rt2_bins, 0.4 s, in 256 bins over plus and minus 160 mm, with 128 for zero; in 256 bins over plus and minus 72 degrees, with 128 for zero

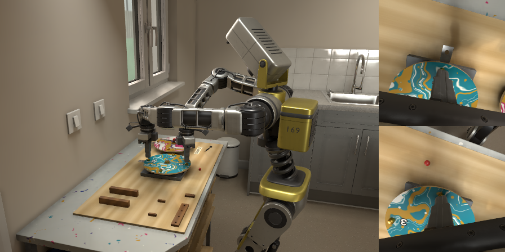R 387 39 81, 0 0 -100, -69 72 0, 0. L 569 82 81, 0 0 -100, 23 -97 0, 0. Base. Camera -228 1180 651, 45 -84 -30, -88 -47 1

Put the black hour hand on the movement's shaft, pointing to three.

0 131 104 136 128 128 135 220 128 129 134 128 128 129 255 128 128 128
